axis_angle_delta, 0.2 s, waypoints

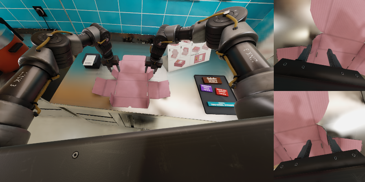R 603 -160 79, 3 13 -99, -16 -98 -14, 55. L 645 102 79, -1 -13 -99, -15 -98 13, 55. Base. Camera 111 -8 655, 50 -5 -86, -11 -99 0

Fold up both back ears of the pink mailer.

right position: 0.5 3.2 -0.4; rotation: 0.99 -0.11 0.05 11.0; gripper: 4.4
left position: -0.5 -3.1 -0.5; rotation: -0.98 0.20 -0.05 11.1; gripper: 4.4
base: 0.0 0.0 0.0
